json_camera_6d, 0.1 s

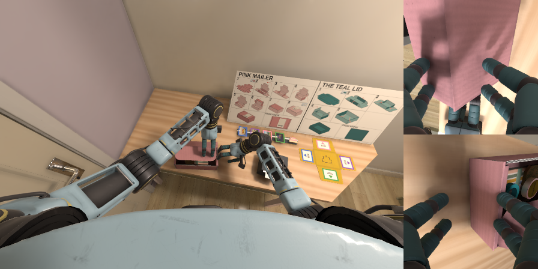R 118 112 761, -53 40 75, -85 -30 -44, 54, tips 19 -33 131, 19 38 131, -19 37 131, -19 -33 131. L 30 45 684, -1 64 77, 4 -77 64, 60, tips 19 21 131, 19 -55 131, -19 -55 131, -19 21 131. Base. Head 0 60. Camera 775, 0 -50 -86
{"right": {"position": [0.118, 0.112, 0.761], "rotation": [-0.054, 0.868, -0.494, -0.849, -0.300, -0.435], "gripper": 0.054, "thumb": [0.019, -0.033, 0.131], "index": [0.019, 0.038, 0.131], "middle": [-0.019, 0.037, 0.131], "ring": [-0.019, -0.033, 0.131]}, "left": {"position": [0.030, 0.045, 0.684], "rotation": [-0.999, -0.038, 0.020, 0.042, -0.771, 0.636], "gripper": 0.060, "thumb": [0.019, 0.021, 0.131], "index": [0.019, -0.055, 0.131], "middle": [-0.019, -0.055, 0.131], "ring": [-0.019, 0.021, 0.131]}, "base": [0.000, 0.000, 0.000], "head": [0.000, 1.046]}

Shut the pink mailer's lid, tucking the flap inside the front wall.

{"right": {"position": [0.118, 0.118, 0.767], "rotation": [-0.056, 0.864, -0.500, -0.866, -0.291, -0.407], "gripper": 0.039, "thumb": [0.019, -0.033, 0.131], "index": [0.019, 0.023, 0.130], "middle": [-0.019, 0.024, 0.130], "ring": [-0.019, -0.033, 0.131]}, "left": {"position": [0.031, 0.046, 0.698], "rotation": [-0.999, -0.031, 0.016, 0.035, -0.829, 0.559], "gripper": 0.057, "thumb": [0.019, 0.021, 0.131], "index": [0.019, -0.052, 0.131], "middle": [-0.019, -0.053, 0.131], "ring": [-0.019, 0.021, 0.132]}, "base": [0.000, 0.000, 0.000], "head": [0.000, 1.045]}
